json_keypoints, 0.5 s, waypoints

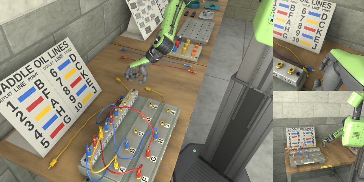R 310 -422 84, 29 18 -94, 40 -92 -6, 14, tips 17 26 106, 17 68 108, 6 43 74, -10 40 66. Base. Camera 855 127 706, -54 -53 -65, -72 70 3
{"arm": {"points": [275.0, -444.1, 196.4, 303.0, -406.7, 84.5, 316.5, -438.1, 82.6], "thumb": [17.1, 26.4, 106.4], "index": [17.4, 68.1, 107.7], "middle": [6.4, 43.1, 74.0], "ring": [-10.0, 40.0, 66.0]}, "base": [0.0, 0.0, 0.000]}

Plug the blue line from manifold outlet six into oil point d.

{"arm": {"points": [300.5, -493.9, 133.3, 331.1, -458.3, 21.6, 346.5, -488.6, 21.3], "thumb": [17.7, 25.8, 105.9], "index": [17.4, 68.3, 107.8], "middle": [6.5, 43.3, 73.3], "ring": [-10.0, 40.0, 66.1]}}
